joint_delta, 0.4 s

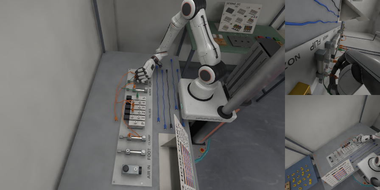R joints 52 40 123 -80 -85 -27, 513 -164 67, 86 11 -49, -10 99 4, 0, tips 23 53 155, 26 80 158, 9 64 89, -14 61 79, -31 60 72. Torso joints 558. Base. Camera 460 617 903, -2 -60 -80, -100 -5 6

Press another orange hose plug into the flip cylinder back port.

R505531482504484507500t505525485i505475484m500500500r500500500l501499501 B500500500
